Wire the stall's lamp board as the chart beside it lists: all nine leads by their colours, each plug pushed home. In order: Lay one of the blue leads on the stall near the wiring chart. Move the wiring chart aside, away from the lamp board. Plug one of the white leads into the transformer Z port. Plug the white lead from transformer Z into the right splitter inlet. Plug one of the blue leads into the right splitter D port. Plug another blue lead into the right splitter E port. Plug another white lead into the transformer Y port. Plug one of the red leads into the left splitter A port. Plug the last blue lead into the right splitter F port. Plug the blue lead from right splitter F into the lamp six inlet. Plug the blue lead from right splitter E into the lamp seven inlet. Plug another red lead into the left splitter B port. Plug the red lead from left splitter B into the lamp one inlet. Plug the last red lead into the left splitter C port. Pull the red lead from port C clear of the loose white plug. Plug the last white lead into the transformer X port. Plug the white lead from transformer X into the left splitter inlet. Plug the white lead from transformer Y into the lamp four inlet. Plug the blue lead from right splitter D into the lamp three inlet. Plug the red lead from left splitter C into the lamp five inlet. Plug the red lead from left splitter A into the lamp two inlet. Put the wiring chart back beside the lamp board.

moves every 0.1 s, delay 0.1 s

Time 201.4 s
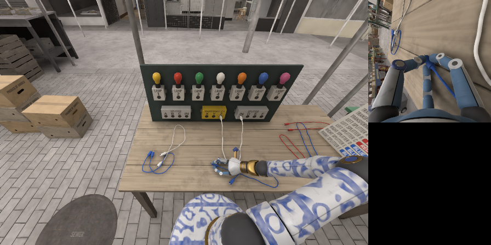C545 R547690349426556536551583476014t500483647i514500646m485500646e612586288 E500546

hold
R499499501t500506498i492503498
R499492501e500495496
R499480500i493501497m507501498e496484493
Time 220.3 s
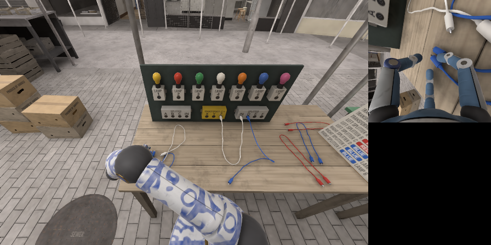C546 R446683368534556576478583449036t500474646i522513647m477513646e468585295 E500546

hold
hold
R509497490
R517496481500501500500
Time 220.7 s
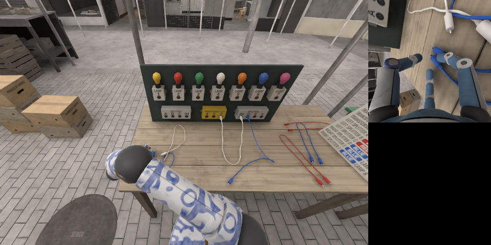C546 R448683365533556576478583449036t500474646i522513647m477513646e468583294 E500546

R514501484
R505508495
R502509504
R504505508
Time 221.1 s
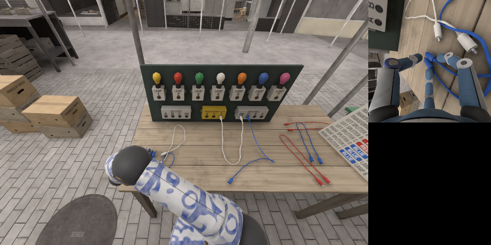C546 R450684363534556576477583449034t500474646i522513647m479509645e468582293 E500546

R505503513m499505502
R505502518m498506503
R507502523m497508503
R509501527m497507503
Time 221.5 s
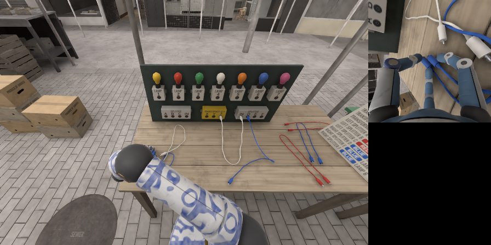C546 R452685369534556576477583449034t500474646i522513647m480510645e469583297 E500546

R509501529
R508500528m496507503
R504493516m495508503
R498486501m494508503
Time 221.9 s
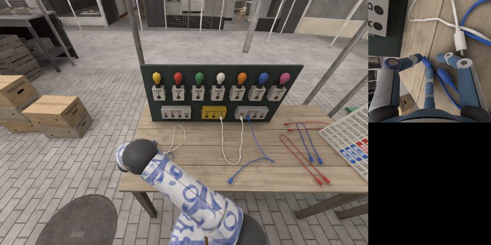C546 R455683379534556576477583449037t500474646i522513647m478515648e472584301 E500546

R484483482
R471483467m500498499
R464484460m502495498
R466485462
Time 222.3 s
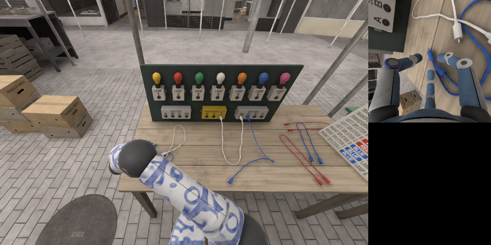C546 R445677368534556576477583449038t500474646i522513647m476516648e470580295 E500546

R478491476
hold
hold
hold
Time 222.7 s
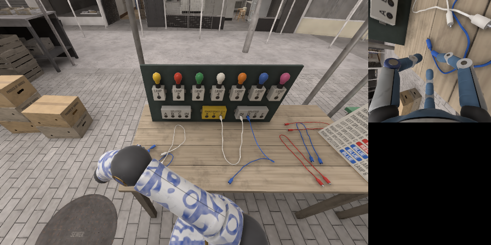C546 R440675362534556576477583449036t500474646i522513647m477513647e468580292 E500546

R504503510500506500500
R508508521500513500500
R510510527500516500500
R510510527500516500500
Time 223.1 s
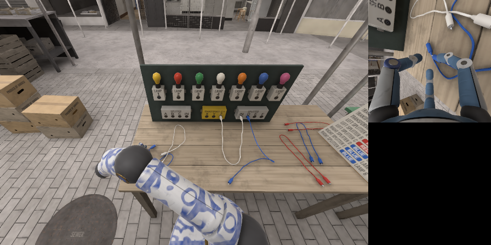C546 R442677368545556570470583453036t500474646i522513647m477513647e468588297 E500546

R510510526500516500500
R510510526500516500500
R510510526501516500500
R509509524501514500500
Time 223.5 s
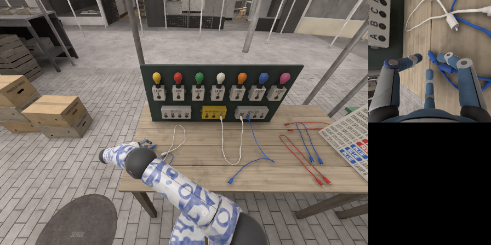C546 R447682380562556555458583462036t500474646i522513647m477513647e468605306 E500546

R506506515500509500500
R503502506
hold
hold
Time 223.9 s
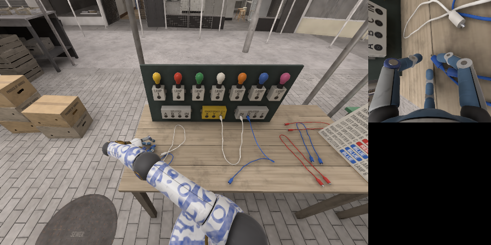C546 R449683382565556552457583464036t500474646i522513647m477513647e469614309 E500546

hold
hold
R502501498
R503504497
R502507497
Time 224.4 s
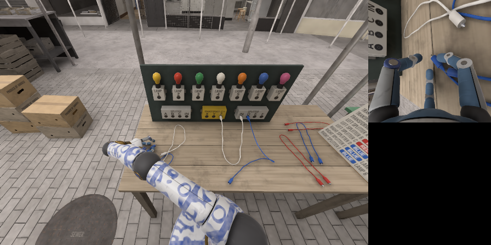C546 R449684382564556552457583465036t500474646i522513647m477513647e469612308 E500546

R501510499
R501511500
R501510500
R501509500
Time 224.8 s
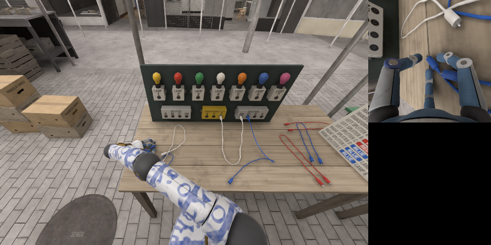C545 R449687382564556552457583465033t500474646i522508645m477508646e469615309 E500546

R501507501500500500500t500504500i496502501m504502501
hold
Rt500504500m504504501
Rt500504500i495504501m505504501
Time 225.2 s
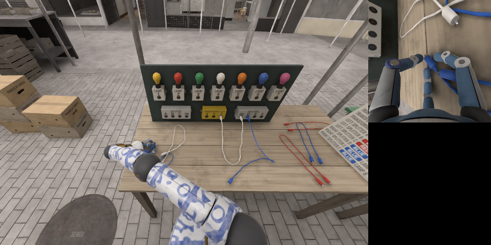C545 R449688381564556552456583465027t500477646i520505645m480505645e469616309 E500546

Rt500504500i495504501
Rt500504500i495504501m505504501
Rt500504500i495503501m505504501
Rt500504500i495503501m504503501
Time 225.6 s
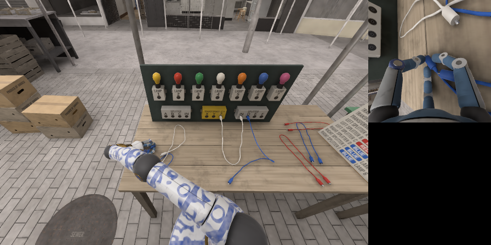C545 R449688382564556552456583465018t500482646i516504645m483504645e469616308 E500546

Rt500504500i495503501m504503501
Rt500505500i499505501m500505501
Rt500501500i497504500m503504500
Rt500502498i495502498m505503498
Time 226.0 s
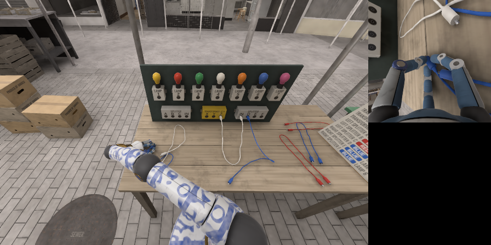C545 R449688382564556552456583465014t500486647i514503646m485503646e469616308 E500546

R501499500m505502499
R501491500
R500479500
R500467500
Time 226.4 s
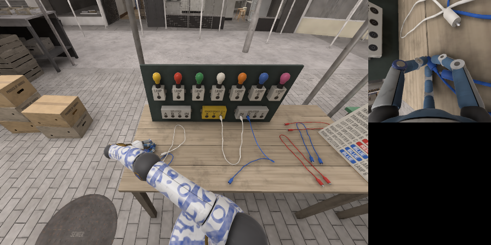C546 R449684381564556552457583465013t500487645i514505646m485506646e469612308 E500546

R500460500
R500458500
R500458500
R500459501e503474494
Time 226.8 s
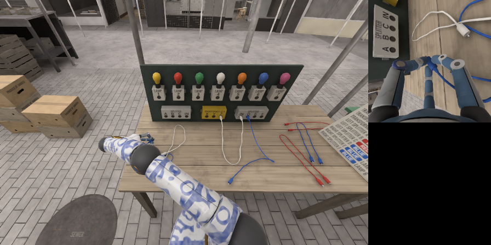C546 R449668381564556552456583465013t500487645i514505646m485506646e471599308 E500546

R500468500
R500484500
R501496500
hold
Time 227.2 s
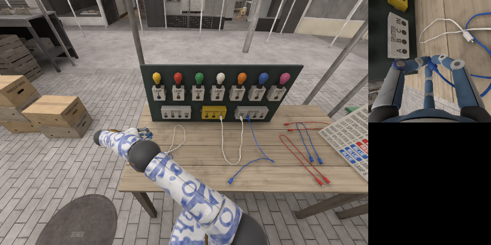C546 R450659381564556552456583465013t500487645i514505646m485506646e471594306 E500546

hold
hold
hold
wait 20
R502480495503493500500
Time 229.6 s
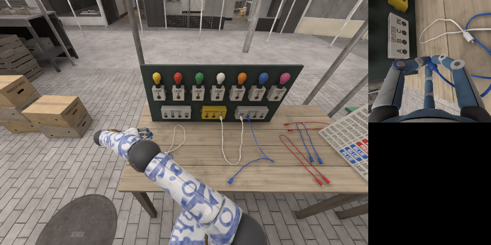C546 R450659381565556552456583465013t500487645i514505646m485506646e471594306 E500546

R506460490507486500500
R509449485508483501500
R509450486508483501500
R508451488508484501500
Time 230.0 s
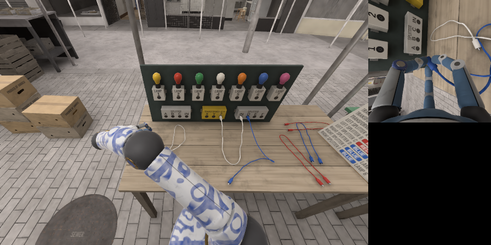C546 R452641377550550571464586465013t500487645i514505646m485506646e479568296 E500546

R508451488508484501500
R508451487508484500500
R509451488508484500500
R509451488508484500500
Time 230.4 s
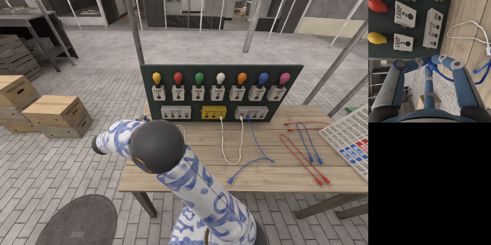C546 R455618372528540587472590468013t500487645i514505646m485506646e493549284 E500546

R509451488508484501500
R509451488508484501500
R509451489508484500500
R509451489508484500500
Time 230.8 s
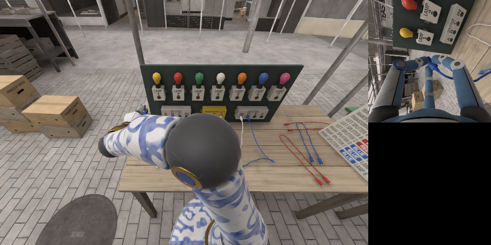C546 R458600368508531595477593472013t500487645i514505646m485506646e511537274 E500546

R508451489509484501500
R508451489509483501500
R509451489508483501500
R510451489508484501500
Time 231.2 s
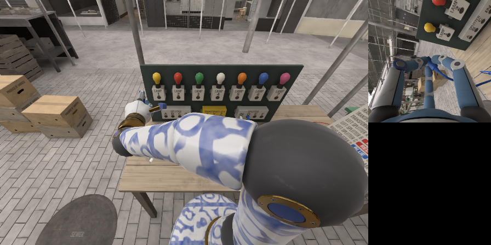C546 R461579363485519597483596478013t500487645i514505646m485506646e532532264 E500546

R509451490509484501500
R508451490509483500500
R509451490508483500500e543506480
R509451489508483501500e541508483
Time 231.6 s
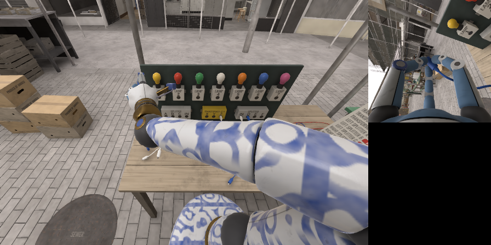C546 R464556358459506591487598487013t500487645i514505646m485506646e550532254 E500546

R509451490508483502500e538509487
R508450490508483501500e535509492
R508450489508483501500e536510500
R508450489509483501500e537512509
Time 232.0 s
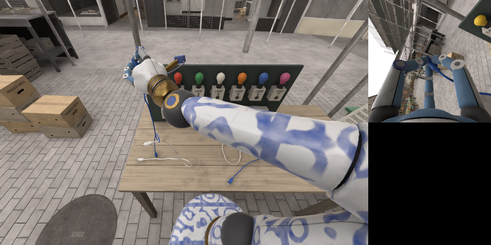C546 R467536353439496579488599496013t500487645i514506646m485506646e565536251 E500546

R509451490509483501500
R509450490508482501500
R509450490508482501500
R509450490509483501500
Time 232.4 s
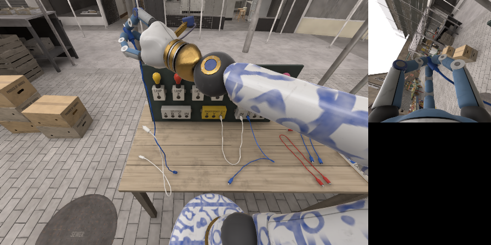C546 R470515349421487560487599504013t500487645i514506646m485506646e578542259 E500546

R508454491508484501500
R505470494505490501500
R502488497502496501500
hold
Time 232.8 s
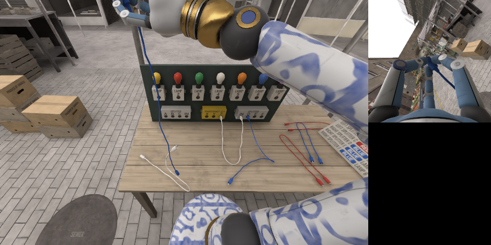C546 R472505346415483550486599508013t500487645i514506646m485506646e583544266 E500546

hold
hold
hold
hold
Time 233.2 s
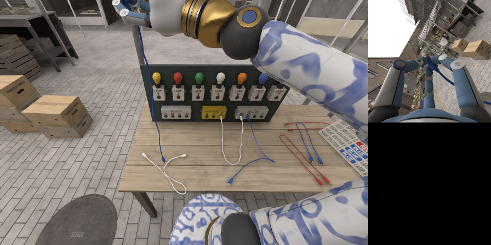C546 R472505346415483550485599508013t500487645i514506646m485506646e583544267 E500546

hold
hold
hold
hold
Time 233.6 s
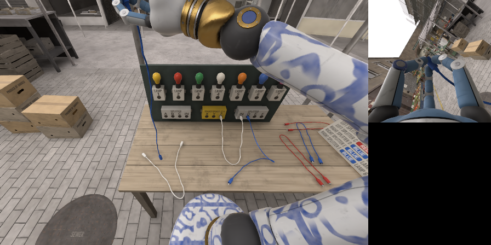C546 R472505346415483550485599508013t500487645i514506646m485506646e583544267 E500546

hold
hold
hold
hold
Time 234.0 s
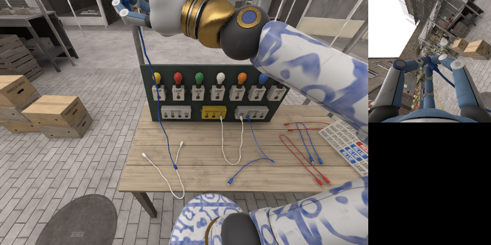C546 R472505346415483550485599508013t500487645i514506646m485506646e583544267 E500546

hold
hold
hold
hold
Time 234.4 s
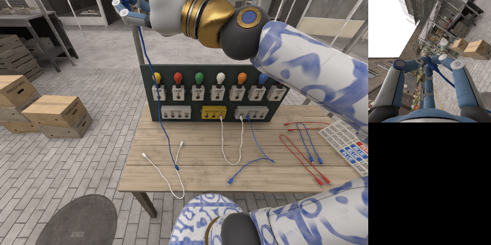C546 R472505346415483550485599508013t500487645i514506646m485506646e583544267 E500546

hold
B500498500
B499492500
B499482500
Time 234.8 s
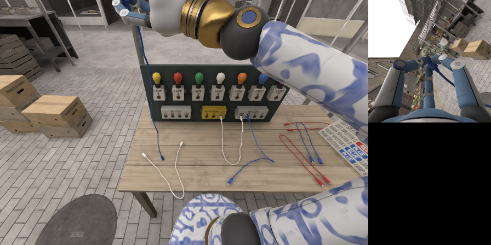C546 R472505346415483550485599508013t500487645i514506646m485506646e583544267 E500546

B498472500
B498463500
B497457500
B497453500
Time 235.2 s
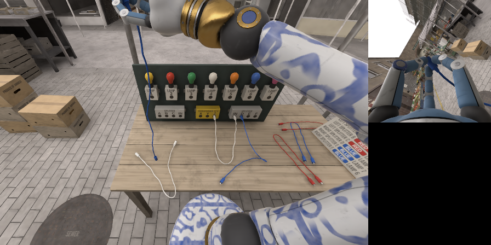C546 R472505346415483550485599508013t500487645i514506646m485506646e583544267 E500546

B496451500
R500500500 B497451500
B497454500
B497460500
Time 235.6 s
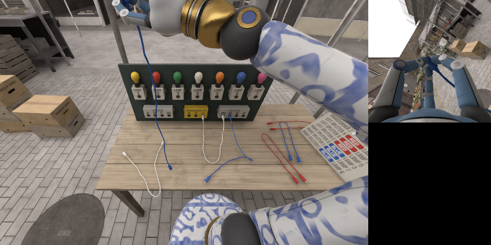C546 R472505346415483550485599508013t500487645i514506646m485506646e583545267 E500546

B498469500
B499479500
B499490500
hold
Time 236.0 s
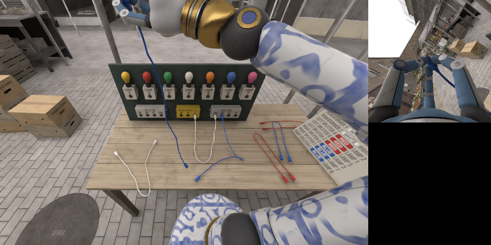C546 R472505346415483550485599508013t500487645i514506646m485506646e583545266 E500546

hold
hold
hold
hold
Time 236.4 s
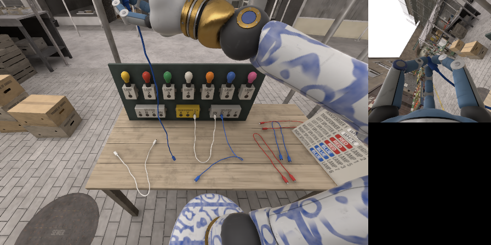C546 R472505346415483550485599508013t500487645i514506646m485506646e583545267 E500546

hold
hold
hold
hold
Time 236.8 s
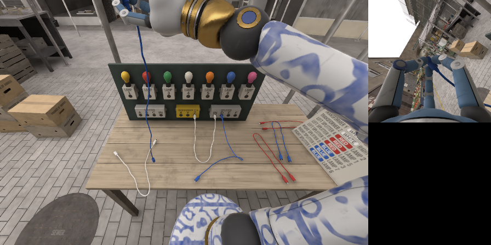C546 R472505346415483550485599508013t500487645i514506646m485506646e583545267 E500546

hold
hold
hold
R503500500500501500500
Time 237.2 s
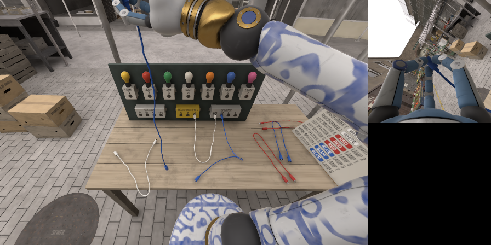C546 R472505346415483550485599508013t500487645i514506646m485506646e583545267 E500546

R521502501497506499500
R541505502494512498500
R552505501493516498500
R553506503493517498500
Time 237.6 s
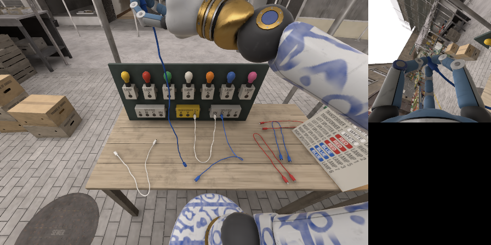C545 R489507347425489565488599504013t500487645i514506646m485506646e582544250 E500546

R552506504493516498500
R553506504493516498500
R554505503492517498500e476502461
R553505504492517497500e474501468
